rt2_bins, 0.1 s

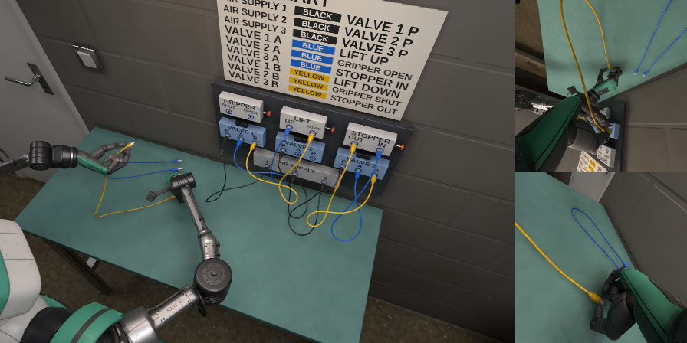R 623 -65 3, -1 -1 -100, 66 75 -1, 13, tips 17 27 106, 17 67 107, 7 43 74, -10 41 66, -22 39 59. L 582 38 269, 89 -45 3, 25 54 81, 3, tips 15 -36 125, 25 -55 127, 6 -53 125, -10 -43 56, -22 -42 51. Base. Camera 61 -588 1104, 56 21 -80, 34 -94 -1

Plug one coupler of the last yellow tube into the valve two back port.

0 128 128 125 129 128 128 221 128 128 128 128 128 128 128 128 128 128 128 128 128 128 128 128 128 128 128 128 128 255 128 128 128 128 128 128 128 128 128 128 128 128 128 128 128 128 128 128
